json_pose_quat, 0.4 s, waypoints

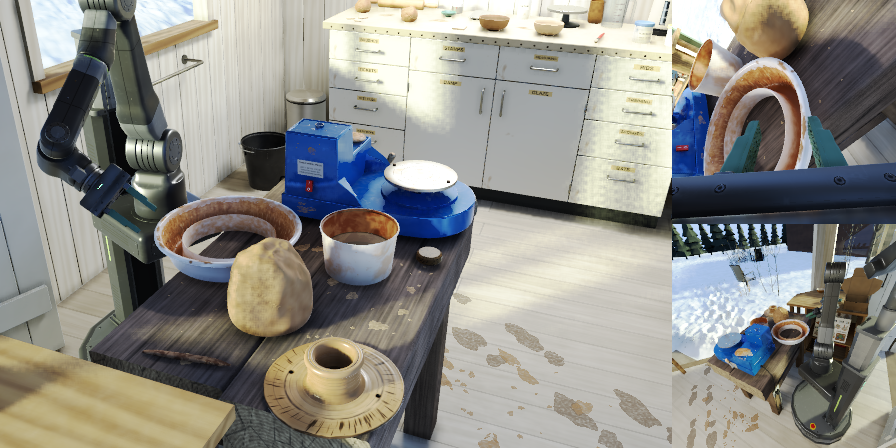R 396 -231 138, 71 43 -56, -2 -78 -63, 47. Base. Camera 1582 -834 801, -62 63 -47, 70 71 1
{"arm": {"position": [0.396, -0.231, 0.138], "rotation": [0.304, -0.871, 0.138, -0.360], "gripper": 0.047}, "base": [0.000, 0.000, 0.000]}

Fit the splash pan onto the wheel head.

{"arm": {"position": [0.432, -0.210, 0.073], "gripper": 0.042}}
